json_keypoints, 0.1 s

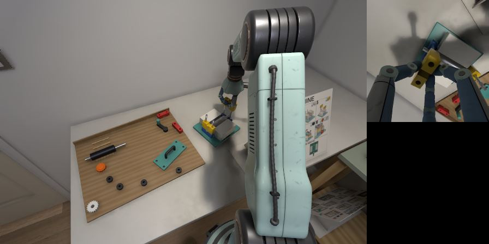R 393 -411 147, 2 -10 -99, -1 99 -10, 15, tips 0 -20 147, 8 10 143, -9 10 143. Base. Head -39 48. Camera 34 160 721, 52 -42 -74, -63 -78 0
{"arm": {"points": [391.2, -399.6, 266.6, 393.5, -429.1, 149.0, 393.1, -393.8, 145.5], "thumb": [0.0, -20.3, 146.9], "index": [7.9, 10.4, 143.1], "middle": [-8.9, 10.4, 143.0]}, "base": [0.0, 0.0, 0.000], "head": [-0.680, 0.838]}

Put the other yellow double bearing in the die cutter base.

{"arm": {"points": [389.7, -398.3, 266.1, 392.7, -421.2, 147.8, 392.5, -400.6, 145.7], "thumb": [0.0, -4.9, 139.9], "index": [2.3, 1.4, 138.8], "middle": [-3.9, 1.5, 138.9]}, "base": [-0.2, 0.0, 0.000], "head": [-0.678, 0.838]}
